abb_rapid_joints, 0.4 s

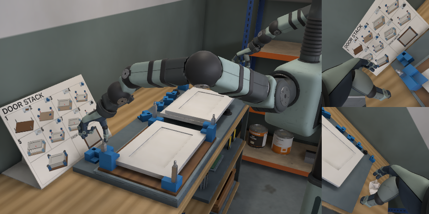R joints 161 41 -4 107 15 -11 -45, 514 -375 222, 1 0 -100, 99 11 1, 62, tips 12 2 105, 20 77 105, 5 77 105, -8 34 55. L joints 166 63 -7 90 37 -4 -50, 476 570 182, 0 0 -100, -91 -42 0, 65, tips 12 -1 105, 20 -78 105, 5 -79 105, -8 -34 55. Torso joints 705. Base. Camera -327 1110 716, 63 -66 -41, -72 -70 3
T_ROB_R: MoveAbsJ [161.1,41.0,-4.4,107.3,14.6,-10.7,-44.8], vmax, fine, tool0;
T_ROB_R: g_MoveTo 62.1;
T_ROB_R: Set_thumb [12.4,1.9,104.5];
T_ROB_R: Set_index [20.3,76.6,105.1];
T_ROB_R: Set_middle [5.5,76.7,105.2];
T_ROB_R: Set_ring [-8.5,33.9,55.1];
T_ROB_L: MoveAbsJ [166.3,63.0,-7.2,89.7,36.6,-4.1,-50.1], vmax, fine, tool0;
T_ROB_L: g_MoveTo 65.3;
T_ROB_L: Set_thumb [12.3,-0.5,104.6];
T_ROB_L: Set_index [19.6,-78.4,105.3];
T_ROB_L: Set_middle [5.2,-78.5,105.4];
T_ROB_L: Set_ring [-8.3,-33.9,55.5];
Set_torso [704.8];
Set_base [0.0,0.0,0.0];

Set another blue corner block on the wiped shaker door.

T_ROB_R: MoveAbsJ [161.0,41.0,-4.3,107.2,14.6,-10.8,-44.8], vmax, fine, tool0;
T_ROB_R: g_MoveTo 61.9;
T_ROB_R: Set_thumb [12.3,2.2,104.5];
T_ROB_R: Set_index [20.3,76.8,105.1];
T_ROB_R: Set_middle [5.4,77.2,105.2];
T_ROB_R: Set_ring [-8.5,33.8,55.0];
T_ROB_L: MoveAbsJ [166.3,63.0,-7.2,89.7,36.5,-4.0,-50.0], vmax, fine, tool0;
T_ROB_L: g_MoveTo 65.6;
T_ROB_L: Set_thumb [12.4,-1.0,104.6];
T_ROB_L: Set_middle [5.1,-78.3,105.4];
T_ROB_L: Set_ring [-8.3,-34.1,55.2];
Set_base [-0.2,30.3,-9.7];
